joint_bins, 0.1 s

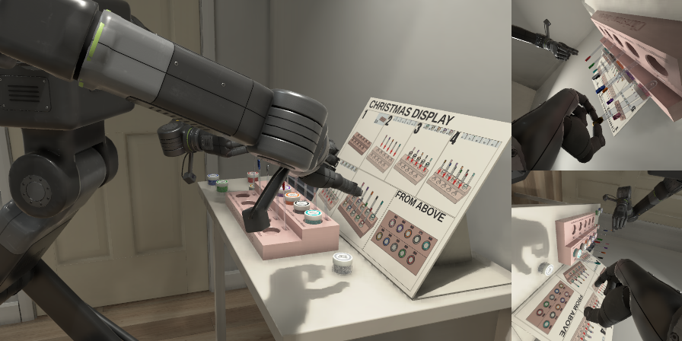R joints 98 59 -120 86 -5 46 7, 533 -217 177, 71 50 -50, -58 81 0, 25, tips 15 19 125, 15 75 126, 6 43 74, -10 40 66, -21 39 59. L joints 43 55 -106 136 -70 -78 13, 361 164 160, 93 36 8, -36 93 -2, 0, tips 18 -37 106, 19 -57 107, 7 -45 63, -10 -42 56, -22 -42 51. Torso joints 303. Base. Camera 488 -840 367, -13 96 -26, 99 13 0

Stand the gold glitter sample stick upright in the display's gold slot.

128 128 128 128 128 128 128 68 128 128 128 128 128 128 128 128 128 128 128 128 128 128 128 128 128 128 128 128 128 128 0 128 128 128 128 128 128 128 128 128 128 128 128 128 128 128 128 128 128 128
